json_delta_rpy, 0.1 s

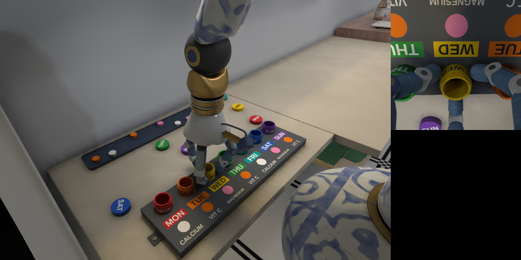R 405 80 35, 2 3 -100, 50 86 4, 37, tips 0 -27 146, 24 13 146, -22 12 147. Base. Camera 132 347 395, 62 -55 -56, -69 -72 -5

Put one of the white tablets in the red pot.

{"arm": {"position": {"x": 0.0, "y": 0.0, "z": 4.8}, "grip": 0.28, "thumb": {"thumb_x": 0.0, "thumb_y": -1.0, "thumb_z": 0.0}, "middle": {"middle_x": -0.9, "middle_y": 0.4, "middle_z": 0.0}}}
